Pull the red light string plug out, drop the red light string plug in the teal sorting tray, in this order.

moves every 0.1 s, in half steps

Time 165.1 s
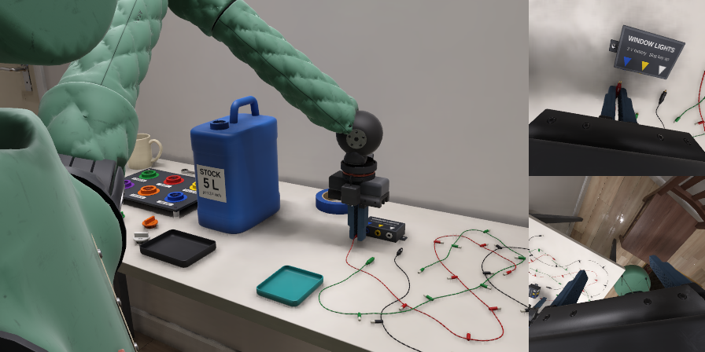C518 R623558389500600500518500402110e591555279 L541619500500600499583500444007e444484519

L487470480
L490478488
hold
hold
hold
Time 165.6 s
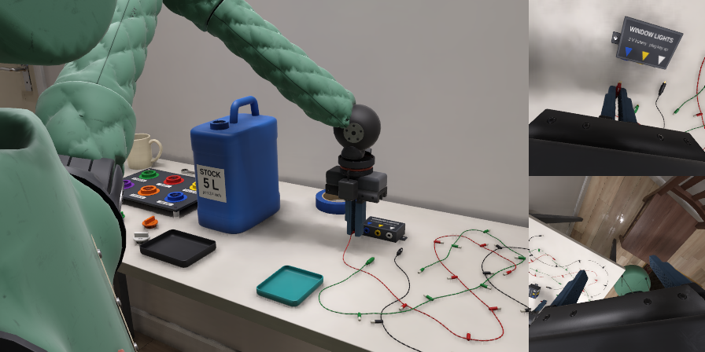C518 R623559390500600500518500402110e591555279 L540616498499600499583500444007e442482518

L484496479499494503500e517494494
R498496497 L466496458499486506500e517482486
L450494440498480508500e515478483
L439494430496474512500e515476483
L434496423494472513500e517478482
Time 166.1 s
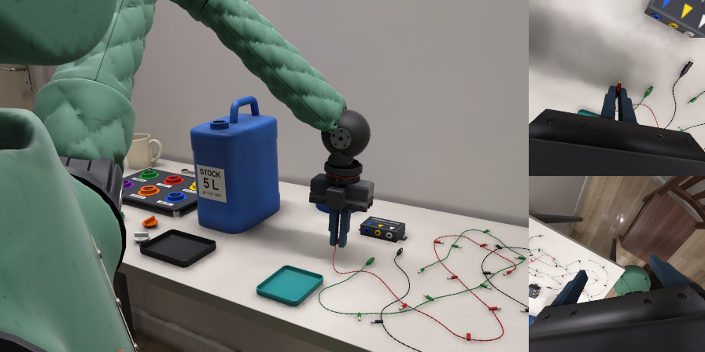C518 R623558389500600500518500402110e591555279 L528615484492600496591506459007e443475513

L433496422494472513500e511486488
L433498422494470513500e493514512
L434496423494470513500e493518514
L435496425494472513500
L441496431496476512500
